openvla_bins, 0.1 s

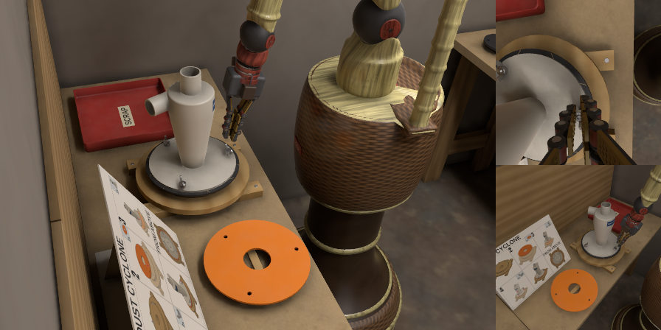R -47 -89 1423, -25 78 57, 92 0 40, 6. Camera 992, 5 -76 -65

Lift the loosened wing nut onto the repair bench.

128 132 126 130 136 127 42
